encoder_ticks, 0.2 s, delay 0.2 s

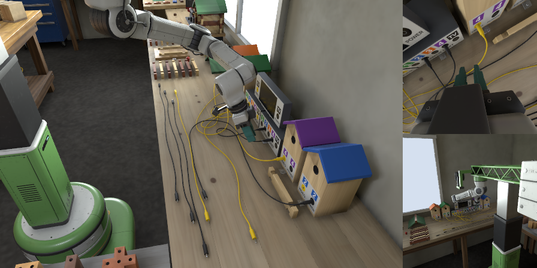R joints -38 69 102 114 -44 -75 -61, 755 -174 97, 40 -15 -90, -35 -94 0, 20. Torso joints 528. Base. Camera 422 -940 712, 15 79 -60, 98 -19 0
1611,2837,3208,3343,1543,1196,1354,20,528,0,0,2048

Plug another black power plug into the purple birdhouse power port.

1649,2857,3243,3403,1526,1240,1433,20,526,0,0,2048
